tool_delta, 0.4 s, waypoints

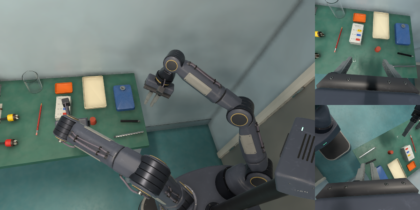R 110 836 539, -27 94 -23, -95 -22 21, 16. L -183 918 453, -8 86 50, 98 -3 20, 92. Camera 1085, 15 84 53, 99 -17 0

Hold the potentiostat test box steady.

R523566566476517542500 L519427581499537507500
